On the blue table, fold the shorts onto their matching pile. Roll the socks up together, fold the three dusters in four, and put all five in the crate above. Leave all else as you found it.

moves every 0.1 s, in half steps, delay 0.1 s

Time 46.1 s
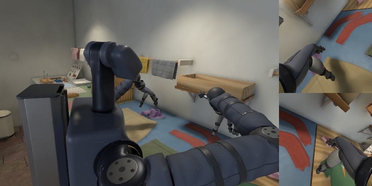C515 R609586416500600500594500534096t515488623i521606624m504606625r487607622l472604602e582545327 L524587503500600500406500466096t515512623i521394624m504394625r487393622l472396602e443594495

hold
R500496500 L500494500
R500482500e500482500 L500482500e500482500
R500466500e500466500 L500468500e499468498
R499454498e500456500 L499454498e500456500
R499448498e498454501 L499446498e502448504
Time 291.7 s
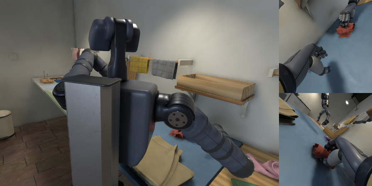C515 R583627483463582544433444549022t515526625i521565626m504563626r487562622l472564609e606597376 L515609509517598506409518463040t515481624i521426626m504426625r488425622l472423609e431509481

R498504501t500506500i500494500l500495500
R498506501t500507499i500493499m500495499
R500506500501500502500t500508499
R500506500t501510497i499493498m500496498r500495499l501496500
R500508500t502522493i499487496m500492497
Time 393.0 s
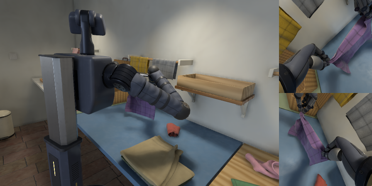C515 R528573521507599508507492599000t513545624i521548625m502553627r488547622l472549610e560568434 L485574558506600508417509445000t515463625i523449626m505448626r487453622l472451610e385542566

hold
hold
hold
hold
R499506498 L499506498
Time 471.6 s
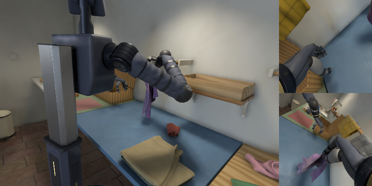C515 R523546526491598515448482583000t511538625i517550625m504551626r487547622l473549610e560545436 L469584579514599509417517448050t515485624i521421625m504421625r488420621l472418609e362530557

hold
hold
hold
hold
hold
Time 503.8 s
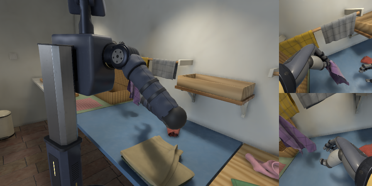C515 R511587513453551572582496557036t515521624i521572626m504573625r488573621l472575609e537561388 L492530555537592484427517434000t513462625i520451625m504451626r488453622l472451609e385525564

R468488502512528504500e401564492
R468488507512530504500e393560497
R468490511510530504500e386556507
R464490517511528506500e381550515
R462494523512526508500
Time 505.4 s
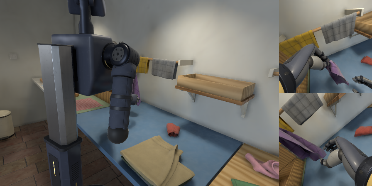C515 R493581525492528596600502507036t515521624i521572626m504573625r488573621l472575609e485584401 L492530555537592484427517434000t513462625i520451625m504451626r488453622l472451609e385525564

hold
R499502507 L500500500
R498504516
R499504522501500502500
R498506527
R498506527
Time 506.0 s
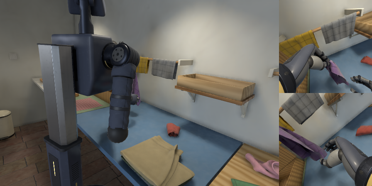C515 R493582529492528596600503507036t515521624i521572626m504573625r488573621l472575609e484585405 L492530555537592484427517434000t513462625i520451625m504451626r488453622l472451609e385525564

R497506525
R498506520
R500502515
R499502509
hold
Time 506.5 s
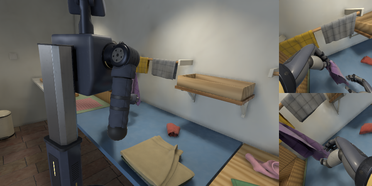C515 R492583535492528596600503507036t515521624i521572626m504573625r488573621l472575609e483586410 L492530555537592484427517434000t513462625i520451625m504451626r488453622l472451609e385525564

hold
hold
Rt500505500i500493500m500495500r500496500l500494500
R500500500
R501500502i500493499m500495500r500496500
Rt500504500i500493499m500495500r500496500l500495500
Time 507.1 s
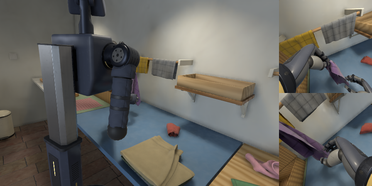C515 R492583535492528596600503507026t515526624i521566626m504568625r488570621l472570609e483586411 L492530555537592484427517434000t513462625i520451625m504451626r488453622l472451609e385525564

R501500502t500504500i500494500m500495500r500496500l500495500
Rt500504500m500495500r500496500l500495500
Rt500504500i500495500m500495500r500496500l501495500
Rt500504500i500494500m500495500r500496500l501495500
Rt500504500i500494500m500495500r500496500l500495500
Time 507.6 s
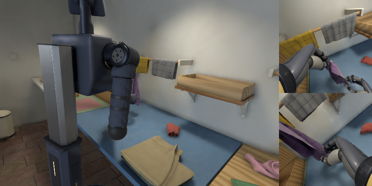C515 R492583536492528596600503507012t515531624i521557626m504561625r488563621l473562609e483586411 L492530555537592484427517434000t513462625i520451625m504451626r488453622l472451609e385525564

Rt500504500i500494500m500495500r500496500l500495500
Rt500505500i500494499m500495500r500496500l500495500
Rt500505500i500494499m500495500r500496500l500495500
Rt500505500i500495499m500494500r500496500l500495500
Rt500505500m500494500r500496500l500495500
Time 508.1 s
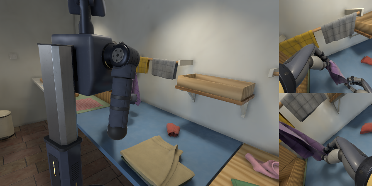C515 R492583536492528596600503507001t515536625i521551626m504554626r488558621l472555609e483586411 L492530555537592484427517434000t513462625i520451625m504451626r488453622l472451609e385525564

Rt500507499m500494499r500496500l500495500
Rt500507498m500497498r500493500l500496500
Rt501515495i499491497m500496498r500492500
Rt501522492i498487495m501494497
Rt502525490i498486494
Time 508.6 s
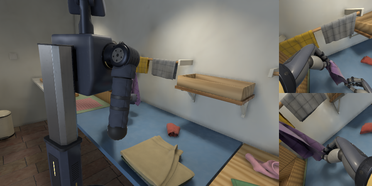C515 R492583536492528596600503507000t515537625i522551626m504549625r488548622l472549609e483586411 L492530555537592484427517434000t513462625i520451625m504451626r488453622l472451609e385525564

hold
hold
hold
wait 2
R501500497498498496500 L500502500
R503498497498496494500e518500497 L498504501
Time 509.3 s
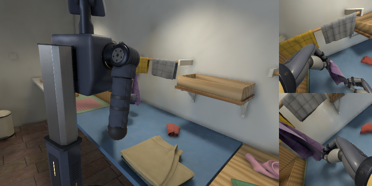C515 R492583536492528596600503507000t516538625i523551626m505549625r488547621l472549609e483586410 L492530555537592484427517434000t513462625i520451625m504451626r488453622l472451609e385525564

R507496495495494493500e532500498 L497508503501502502500
R510496492494494492500e540500496 L497510503
R513496490491492489500e541498494 L497514503502500504500
R515496489490490487500e540496492 L496516502502500504500
R516494487489488483500 L496518502503502503500
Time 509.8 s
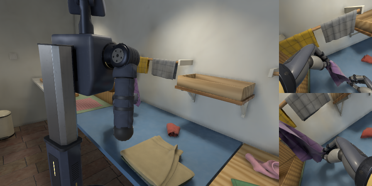C515 R495582534489535593599495514000t516538625i523551626m505549625r488547621l472549609e494586409 L491533556535592484426517435000t513462625i520451625m504451626r488453622l472451609e384526564

R518492486486486482500 L495520504504502505500
R520492485485486480500 L493522505502502506500
R522492484485484480500 L493522505502502506500
R522492484485484480500 L493524505504500505500
R522490486484484478500 L493524505504500505500
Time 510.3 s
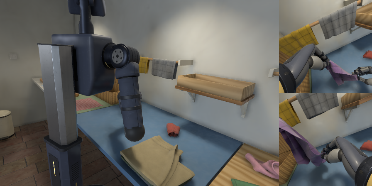C515 R500581529484549586594480529000t516538625i523551626m505549625r488547621l472549609e508583406 L489539558530594486424515436000t513462625i520451625m504451626r488453622l472451609e382528563

R521490487483484479500 L494524502504502505500
R521490487483484481500e566476503 L494524502504502505500
R521490489485484480500e566474503 L494526502502502506500
R522488491484484478500e562472504 L494526502504502505500e493500499
R522488491483486481500e558470508 L494524502504502505500
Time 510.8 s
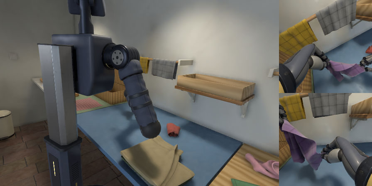C515 R506579525483565574583468546000t516538625i523551626m505549626r488547621l472549609e526576406 L487546558525596489423514438000t513462625i520451625m504451626r488453622l472451609e380529563

R522488491481486482500 L494524500505502507500
R520486491480486483500 L496526500505502507500
R521484493478488483500 L497526499507502506500
R523486497476488484500 L496528500507502506500
R523486497477488486500 L495528498507502506500
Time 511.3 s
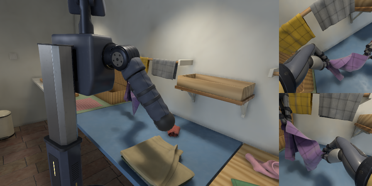C515 R511576523487579560571465561000t516538625i523551626m505549626r488547621l472549609e537570410 L486552559520598494421513440000t513462625i520451625m504451626r488453622l472451609e380530562

R523484497477488486500 L495526498505502507500
R523482497476488484500 L497526497505502507500
R523484497478486483500 L497528497507502506500
R522484500479486485500 L497528497507502506500
R522484500479488485500 L497526497505502507500
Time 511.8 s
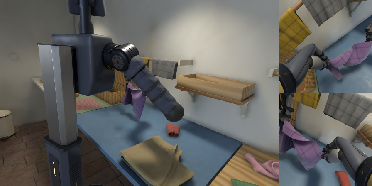C515 R518573521494592538556471577000t516538625i523551626m505549626r488547621l472549609e550560419 L485561558514599500419511442000t513462625i520451625m504451626r488453622l472451609e380533561

R522484500479490485500 L497524497505502507500
R520486500479490487500e524472531 L497524497505500507500
R518486501482490488500e522474527 L497522497504500505500
R515488500485492489500e516480523 L497518497504502505500
R513490499485494491500 L497516497503502503500
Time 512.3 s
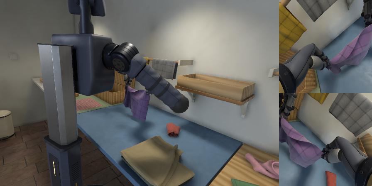C515 R524569521504598520545480587000t516539625i523551626m505549626r488547621l472549609e556553427 L484568558508600504418509444000t513462625i520451625m504451626r488453622l472451609e381535561

R511492500489494494500m500494497 L497514499503500503500
R507494501491494495500 L497512499
R506494500494496496500 L499508498501500502500
R504496500496498495500 L499506498
hold
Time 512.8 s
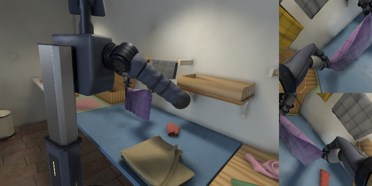C515 R527567520509599512540486591000t516539625i523551626m504549625r488547621l472549609e557551430 L483571558506600506417508444000t513462625i520451625m504451626r488453622l472451609e382536560

R500500500
hold
hold
hold
hold
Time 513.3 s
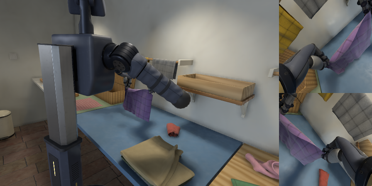C515 R527567520510599511540486591000t516539625i523551626m504549625r488547621l472549609e557551431 L483571557506600506417508444000t513462625i520451625m504451626r488453622l472451609e381536560

hold
hold
hold
hold
hold
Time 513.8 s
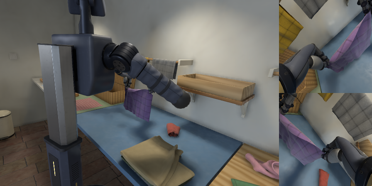C515 R527567520510599511540486591000t516539625i523551626m504549625r488547621l472549609e557551430 L483571557506600506417508444000t513462625i520451625m504451626r488453622l472451609e381536560

hold
hold
hold
hold
hold
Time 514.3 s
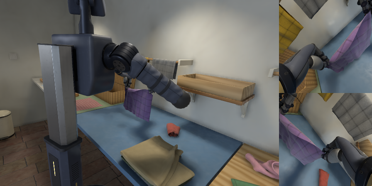C515 R527567520510599511540486591000t516539625i523551626m504549625r488547621l472549609e557551430 L483571557506600506417508444000t513462625i520451625m504451626r488453622l472451609e381536560

hold
R500506500 L500506500502502499500
R500514500498500501500 L499514498
R499526498 L497526499504500498500
R500534500499500503500 L498534501
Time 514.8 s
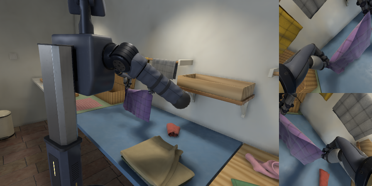C515 R527569520509599510540487591000t516539625i523551626m504549625r488547621l472549609e557552429 L483573557507600507417509445000t513462625i520451625m504451626r488453622l472451609e381538560

R504542505 L502542504506500498500e497514493
R510548509 L508548510506500498500
R516548517502500499500 L516548517505500496500
R521546524505500496500 L521546524505500496500
R522542527505500496500 L523544529505500496500
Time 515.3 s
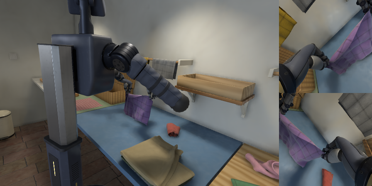C515 R530581523509599511540486591000t516539625i523551626m504549625r488547621l472549609e554555426 L485585560509599511417514445000t513462625i520451625m504451626r488453622l472451609e381543557

R525542529505500496500 L524542531505500496500
R526540530505500496500 L526540530505500496500
R526540530505500496500 L526540530505500496500
R526540530506500498500 L526540530505500496500
R526540530506500498500e494506511 L526538530505500496500
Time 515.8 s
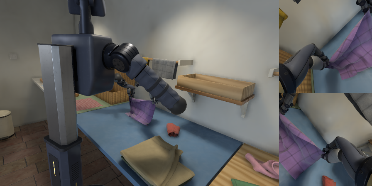C515 R537593532512598515539481590000t516539625i523551626m504549625r488547621l472549609e552559428 L493597569512598515418519446000t513462625i520451625m504451626r488453622l472451609e386548555

R527538532505500496500 L526538530505500496500
R527538532505500496500 L527538532505500496500e526510494
R527536532505500496500 L529536533505500496500e530508494
R529534533 L527532534505500496500
R528530531504500498500 L526532530
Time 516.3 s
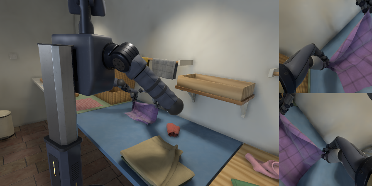C515 R544604541515597518539477589000t516539625i523551626m504549625r488547621l472549609e549561433 L500607578516597519419524447000t513462625i520451625m504451626r488453622l472451609e394552553

R525526529504500498500 L525526529503500497500
R519520525503500497500 L521520524
R517516519 L515516520
R512512512502500499500 L511510515502500499500
R508506510 L508506510
